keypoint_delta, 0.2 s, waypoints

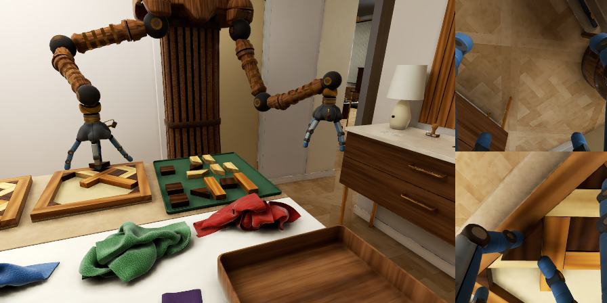R -541 402 1023, -1 100 0, 39 0 -92, 36, tips 0 -28 178, 124 0 174, 0 28 179, -116 0 177. L 464 348 1192, 0 100 0, -90 0 -43, 195, tips 0 110 179, 110 0 179, 0 -110 179, -110 0 179. Base. Camera 466, 0 32 95, 100 -1 0

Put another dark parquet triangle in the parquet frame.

R502499500506500487495500514t500511495i505500497m500483492r499500500 L500500500500500500500500500 B500500500
